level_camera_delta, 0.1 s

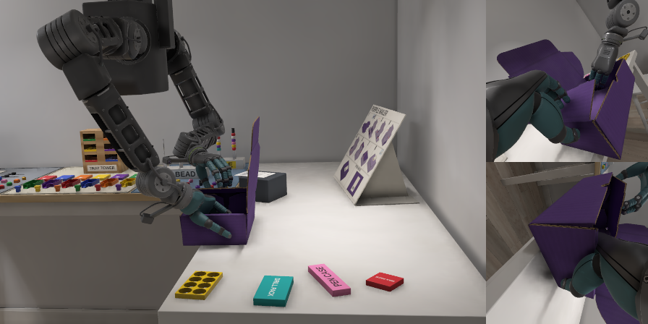R -57 395 1279, 73 65 -20, 17 11 98, 4, tips 12 37 123, 21 56 124, 5 56 124, -12 56 121. L -90 337 1514, 32 82 -47, -44 57 70, 50, tips 15 -15 124, 21 -82 126, 4 -77 125, -13 -78 122. Base. Camera 422, -1 17 99, 100 5 0

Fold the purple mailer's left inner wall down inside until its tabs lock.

R499510501500500499496t508529486i499486494m500494497r500497499 L499502500501502500498t500499500i501503500m500500500r500500500 B500500500
